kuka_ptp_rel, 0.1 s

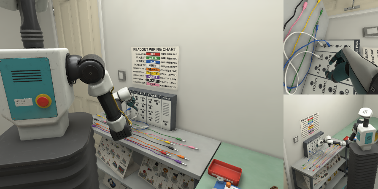R joints 9 18 100 -6 -60 -28, 521 -413 148, 22 -64 -74, 95 32 1, 12, tips 15 28 124, 15 66 126, 7 43 74, -10 40 66, -22 39 60. Torso joints 421. Base. Camera -669 -258 595, 95 -17 -28, -18 -98 -2

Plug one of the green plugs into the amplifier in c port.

PTP_REL {A1 -2.36, A2 2.41, A3 0.74, A4 -2.30, A5 -1.41, A6 6.54}
GRIP(11.6)
